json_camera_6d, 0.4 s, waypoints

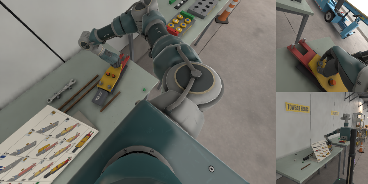R -153 -187 687, 1 37 93, 98 16 -7, 14, tips 15 27 124, 15 67 126, 6 43 73, -10 41 65, -21 39 59. Base. Head -49 69. Camera 639, 0 -36 -93
{"arm": {"position": [-0.153, -0.187, 0.687], "rotation": [0.174, -0.917, 0.359, 0.985, 0.160, -0.069], "gripper": 0.014, "thumb": [0.015, 0.027, 0.124], "index": [0.015, 0.067, 0.126], "middle": [0.006, 0.043, 0.073], "ring": [-0.010, 0.041, 0.065], "little": [-0.021, 0.039, 0.059]}, "base": [0.000, 0.000, 0.000], "head": [-0.859, 1.200]}

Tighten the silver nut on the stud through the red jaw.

{"arm": {"position": [-0.154, -0.186, 0.687], "rotation": [-0.655, -0.702, 0.278, 0.755, -0.614, 0.230], "gripper": 0.014, "thumb": [0.015, 0.027, 0.124], "index": [0.015, 0.067, 0.126], "middle": [0.007, 0.043, 0.073], "ring": [-0.010, 0.041, 0.066], "little": [-0.021, 0.039, 0.059]}, "base": [0.000, 0.000, 0.000], "head": [-0.858, 1.200]}
